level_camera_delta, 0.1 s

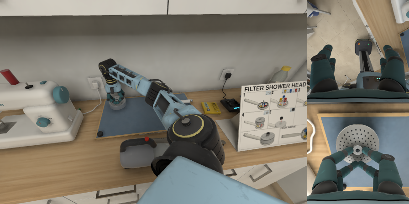R -225 470 570, 0 100 0, 99 0 15, 17, tips 19 -17 130, 19 17 130, -19 6 126, -19 -6 127. L -482 101 -15, 0 100 0, 44 0 90, 112, tips 19 66 131, 19 -66 131, -19 -66 131, -19 66 131. Base. Head -64 40. Camera 532, 0 64 77, 100 0 0

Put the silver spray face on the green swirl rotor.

R506465499500500500485t500512496i500480492m500492496r500508496 L500500500500500500500 B500500500 E501500
